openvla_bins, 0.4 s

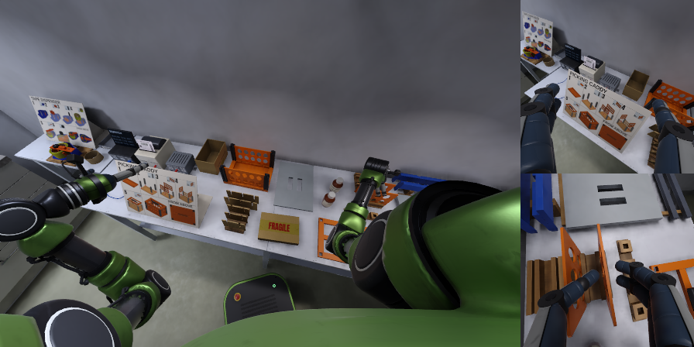R 601 84 868, 49 70 51, -31 69 -66, 22, tips 0 -20 145, 12 20 146, -12 19 146. L -442 -8 539, -21 -35 91, 97 -19 14, 126, tips 0 75 145, 12 -74 147, -12 -74 147. Base. Camera 899, 0 -58 -81

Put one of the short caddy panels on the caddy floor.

128 134 136 128 128 128 22 128 132 128 128 124 128 128 124 128 128 128 128 128 128 128 255 128 128 128 128 128 128 128 128 128 128 128 128
